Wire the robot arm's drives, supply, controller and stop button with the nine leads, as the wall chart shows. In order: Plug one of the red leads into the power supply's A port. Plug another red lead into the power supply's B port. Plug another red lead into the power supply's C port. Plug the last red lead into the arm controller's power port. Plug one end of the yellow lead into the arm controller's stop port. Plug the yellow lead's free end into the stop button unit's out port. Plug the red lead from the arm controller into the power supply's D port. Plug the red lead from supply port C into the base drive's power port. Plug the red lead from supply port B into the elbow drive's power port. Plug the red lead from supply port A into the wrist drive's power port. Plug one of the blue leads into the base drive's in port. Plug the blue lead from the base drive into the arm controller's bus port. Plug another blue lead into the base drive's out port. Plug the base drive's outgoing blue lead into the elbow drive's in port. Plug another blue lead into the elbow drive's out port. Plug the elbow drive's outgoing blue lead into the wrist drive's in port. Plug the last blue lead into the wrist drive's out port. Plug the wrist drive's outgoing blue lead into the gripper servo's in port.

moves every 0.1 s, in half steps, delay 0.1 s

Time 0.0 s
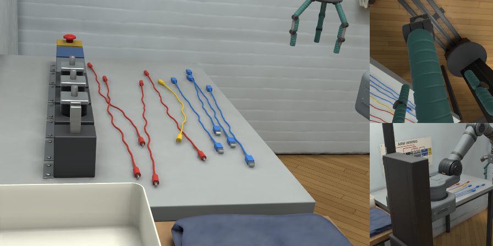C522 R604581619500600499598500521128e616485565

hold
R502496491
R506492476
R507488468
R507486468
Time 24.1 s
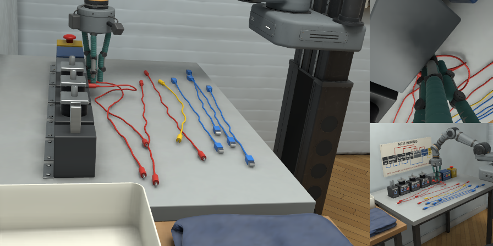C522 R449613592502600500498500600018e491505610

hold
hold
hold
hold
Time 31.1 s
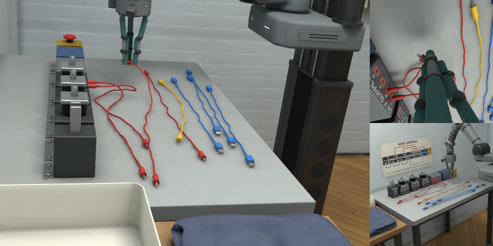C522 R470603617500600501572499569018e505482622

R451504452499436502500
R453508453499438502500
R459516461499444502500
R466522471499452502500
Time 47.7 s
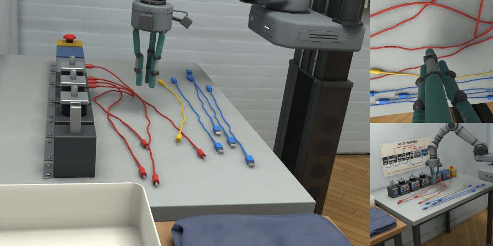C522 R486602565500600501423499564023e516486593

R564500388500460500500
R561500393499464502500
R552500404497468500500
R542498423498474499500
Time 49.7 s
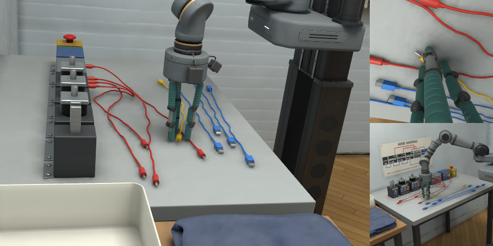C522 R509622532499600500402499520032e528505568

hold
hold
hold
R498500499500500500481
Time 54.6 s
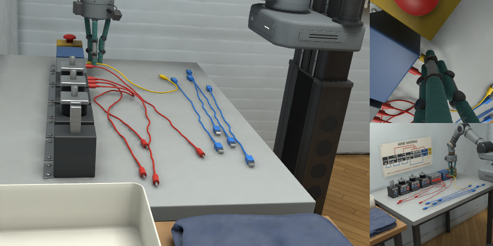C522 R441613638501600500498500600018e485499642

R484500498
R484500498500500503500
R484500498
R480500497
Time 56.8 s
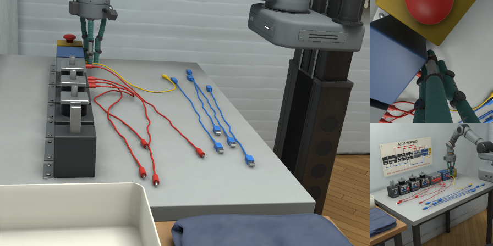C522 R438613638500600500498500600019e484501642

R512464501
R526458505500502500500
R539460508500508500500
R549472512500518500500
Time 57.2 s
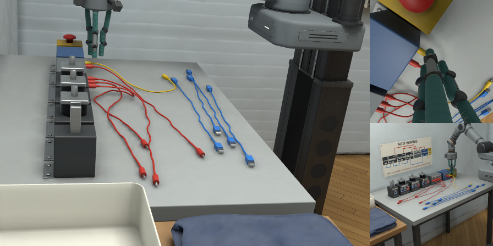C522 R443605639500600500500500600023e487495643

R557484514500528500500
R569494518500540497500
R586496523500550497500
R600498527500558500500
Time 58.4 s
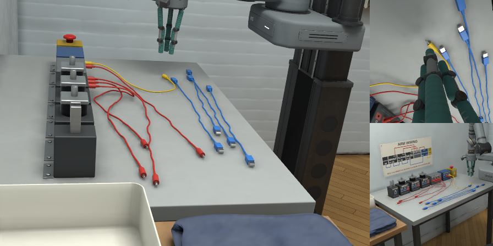C522 R496602654499600499587502549023e515472649

hold
hold
R499500502
R500502500501498498512
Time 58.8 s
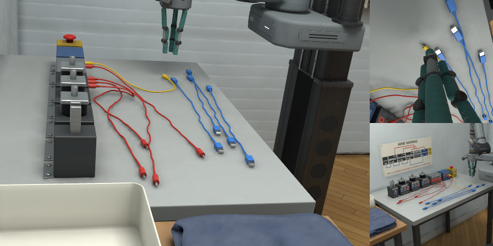C522 R500602655500600499591501542023e517472649

R496520502503496500500
R491542505503494500500e466534504
R488558506501492498500e458548508
R489562504500492500500e456554514
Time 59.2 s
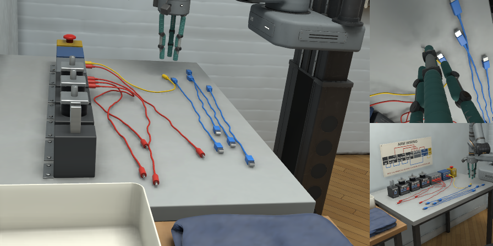C522 R499606655500600500589500545035e513476649

R495556504e471550511
R498544503
R497532500
R500522497
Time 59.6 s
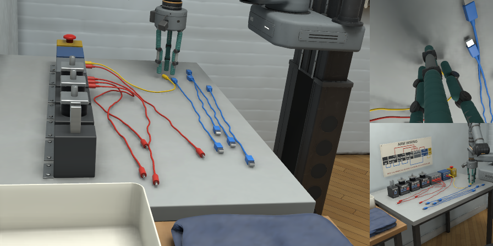C522 R497620656501600500588500548035e506487652

R505514491
R510506480
R511500476
R513498477
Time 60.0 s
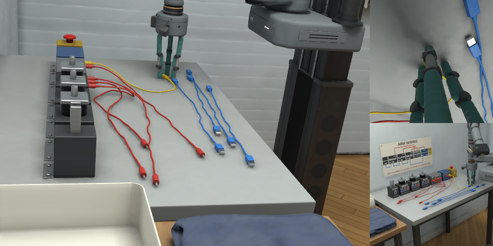C522 R499623653500600500588500548035e507490650

R505500486500506500500
R498500493500510500500
R497500498500508500500
hold
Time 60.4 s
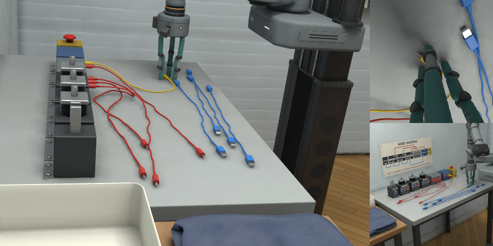C522 R500623650500600500590500544035e509490646

hold
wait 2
R499500502500500500479
hold
hold
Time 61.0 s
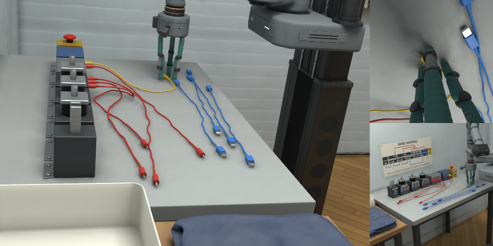C522 R500623650500600500590500543035e509490646

hold
hold
hold
hold
hold
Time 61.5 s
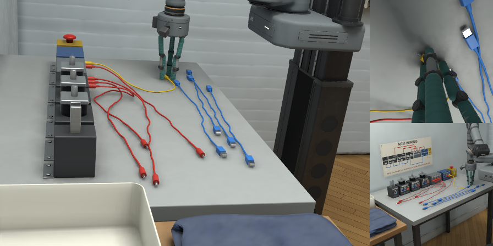C522 R500623651500600500590500543022e509490646

hold
hold
R500502500500500500495
R500498500
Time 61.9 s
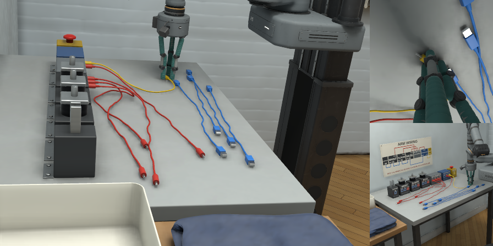C522 R500623650500600500590500543018e509490646

R499482502500498500500
R494464501501494498500
R486452502501484498500e497456498
R474444505500472500500e503454500
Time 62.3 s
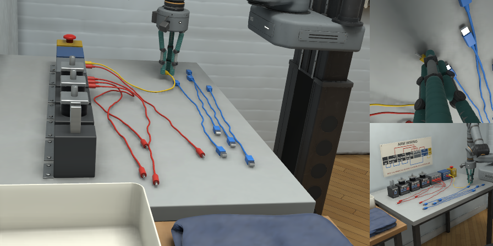C522 R499617651500600501588499547018e511487645

R453442509498462499500e514458495
R431442510498454499500
R405458515498446499500
R384480519500440500500
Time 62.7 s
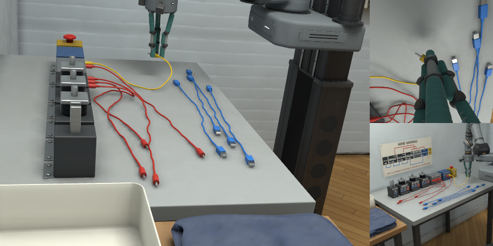C522 R486604653500600501570499572018e512478644

R374494519499438502500
R375500517499440502500
R381504516499442502500
R392510515498446503500
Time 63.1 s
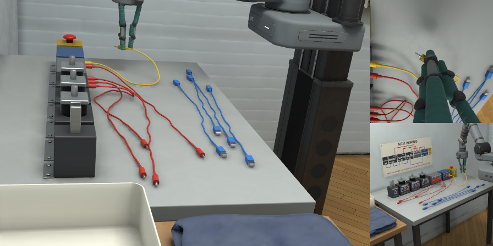C522 R460603657502600501530498595018e500484648

R415524512499454504500
R439538506499464504500
R463542499499478504500
R478540496500488503500
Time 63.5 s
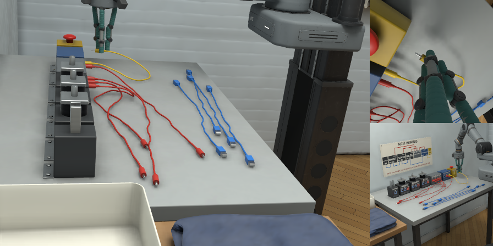C522 R443609659501600500499500600018e488496652

R490524497500494503500
R497508500
hold
hold
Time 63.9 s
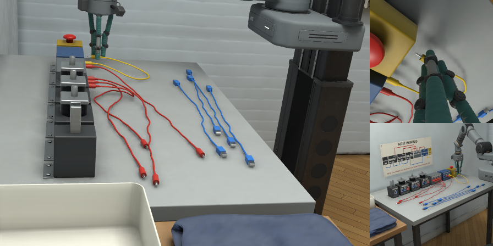C522 R441613658499600501495499600018e485500652

hold
R497500498
R492500497
R490500497500502500500
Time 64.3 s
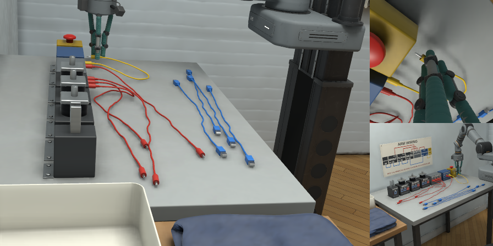C522 R441613658499600500495499600018e485500652

R488500499
R488500499
R490500497
R491500498
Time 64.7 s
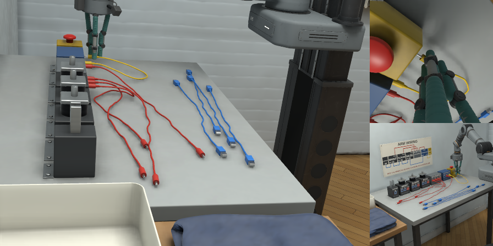C522 R438613657500600500496500600018e484502652

R488500499
R488500499
R488500499499500502500
R488500499499500504500
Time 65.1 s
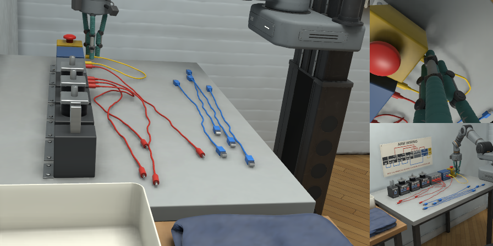C522 R436613657500600500496500600018e483503652

R487500497498500506500
R482498497499500507500
R482498497
R480498497
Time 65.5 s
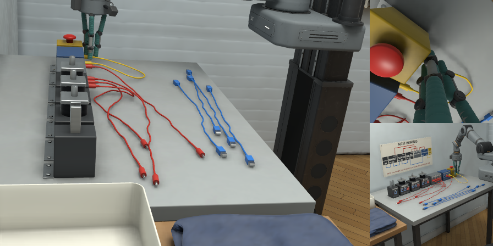C522 R435613657498600500496500600018e483504652

R477498497499500504500
R472498496
R472498496
R497502500500500500500
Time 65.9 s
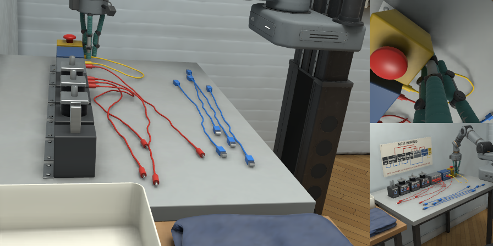C522 R434613656498600499497501600018e482505652

R497500500500498503500
hold
hold
hold
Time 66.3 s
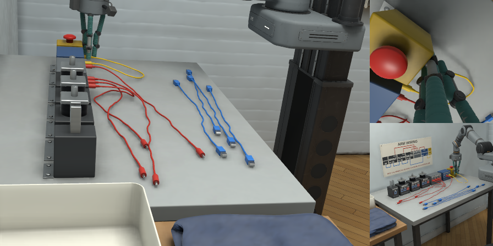C522 R434613656497600499496501600018e483504652

hold
R500498500500500503500
R502498501
hold
hold
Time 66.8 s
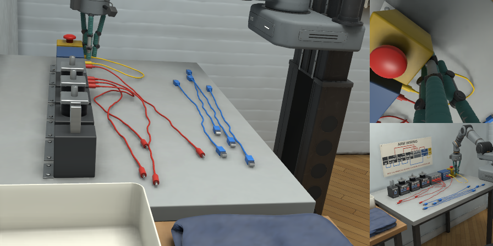C522 R434613656496600500496500600018e483503652

R502498501501500496510
R504494501501500493505
R509480502
R513464503501500498500
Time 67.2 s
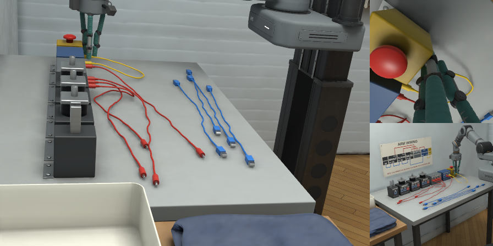C522 R434613657499600500496500600023e483504652

R533454500501496498500
R547456491500492500500
R556470460498482499500
R562484424500472497500
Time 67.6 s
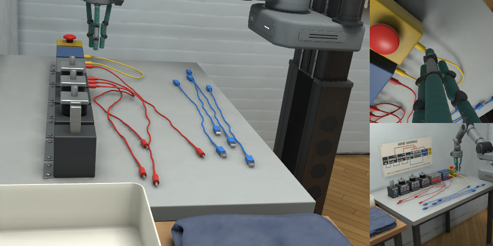C522 R441604656499600500493500600023e488494651

R560496397501466498500
R560500387501464498500
R559500389501464498500
R557500390500464497500
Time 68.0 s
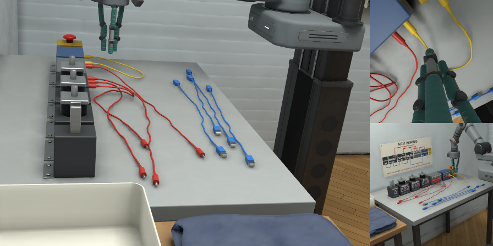C522 R454602636499600500469500595023e496486637

R557500387500462497500
R558500386498462499500
R557500387498464499500
R557500387500464500500
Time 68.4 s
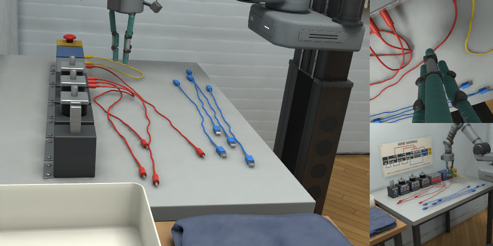C522 R465602615500600500446500584023e504483621

R557500390500464500500
R559500389498464499500
R556500389498464499500
R556500389498464499500
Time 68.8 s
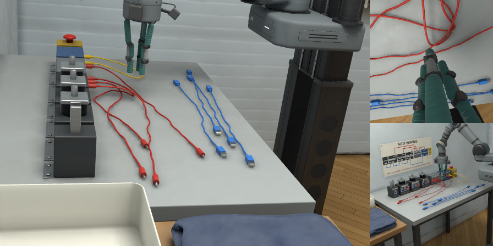C522 R480602587499600500423499564023e513482605

R557500387500464500500
R557498387500464500500
R560500387498462499500
R556500389498464499500
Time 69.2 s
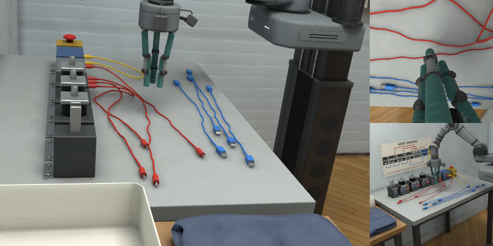C522 R492601562500600501408499540023e522484589

R557500387498464499500
R556500389498464499500
R557500387497464500500
R555500391499464502500
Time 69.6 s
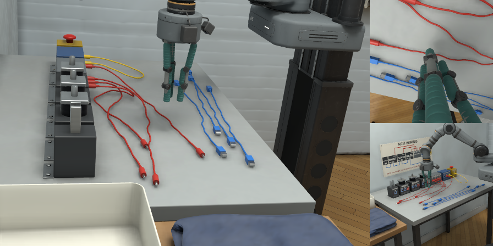C522 R504601540500600501401500516023e530491575

R551500398499466502500
R547500407497470500500
R536500427497476500500
R526500447497482500500
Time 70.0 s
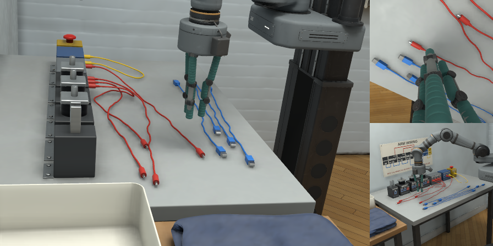C522 R517601515500600501401500487023e539502563

R512500471
hold
hold
hold
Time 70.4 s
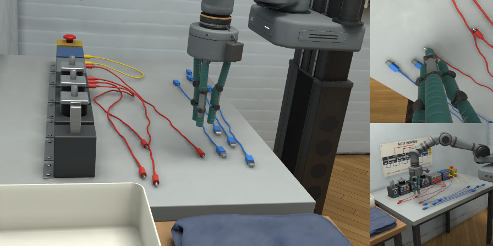C522 R521602507500600500402500479023e541507559

R500500500500500500500
hold
R499510504500498500509
R499528514500496500500
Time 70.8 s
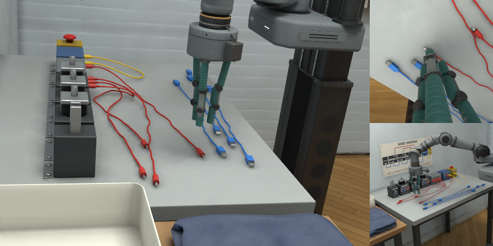C522 R521602508500600500402500479023e541506559

R500548526501496498500
R501560528500494500500
R501562521
R501554511500498500500
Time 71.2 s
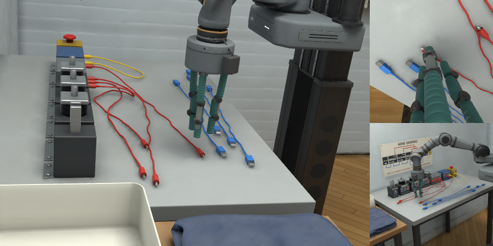C522 R520609511500600500403500476032e540507559

R499542504
R498532499
R500520500
R503510502
